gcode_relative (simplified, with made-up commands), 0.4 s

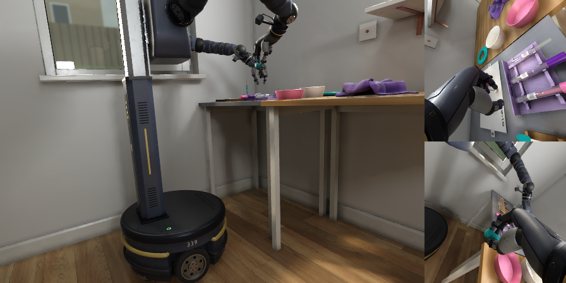R 357 -290 940, 3 32 -95, 6 94 32, 14, tips 15 31 125, 24 61 125, 6 60 126, -10 43 56, -22 42 51. L 607 46 885, 28 12 -95, -43 90 -1, 15, tips 15 -26 124, 15 -68 125, 6 -43 74, -10 -40 66, -22 -39 60. Base. Camera -304 -1181 807, 41 89 -17, 90 -43 -6

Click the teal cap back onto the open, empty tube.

T1 G91 G1 X0.0 Y0.0 Z0.0 A0.0 B0.0 C0.0 S0.0
T2 G91 G1 X-30.1 Y-62.0 Z-10.1 A-10.6 B5.2 C-11.0 S15.4
